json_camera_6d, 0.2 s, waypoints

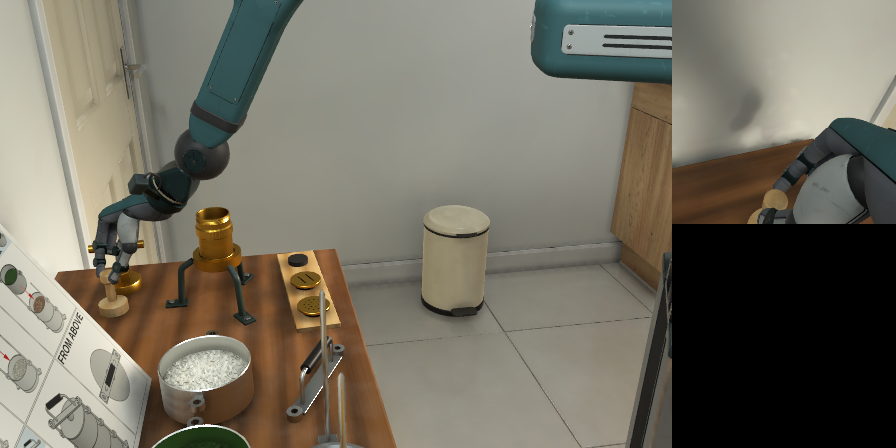R -339 71 962, -27 96 3, -78 -24 58, 7, tips 15 31 124, 15 63 125, 6 44 70. Base. Camera 1371, -3 -91 -41
{"arm": {"position": [-0.339, 0.071, 0.962], "rotation": [-0.568, -0.134, -0.812, -0.777, -0.238, 0.583], "gripper": 0.007, "thumb": [0.015, 0.031, 0.124], "index": [0.015, 0.063, 0.125], "middle": [0.006, 0.044, 0.070]}, "base": [0.000, 0.000, 0.000]}

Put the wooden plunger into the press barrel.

{"arm": {"position": [-0.339, 0.058, 0.956], "rotation": [-0.570, -0.132, -0.811, -0.776, -0.240, 0.584], "gripper": 0.000, "thumb": [0.016, 0.041, 0.122], "index": [0.017, 0.053, 0.122], "middle": [0.006, 0.043, 0.068]}, "base": [0.000, 0.000, 0.000]}
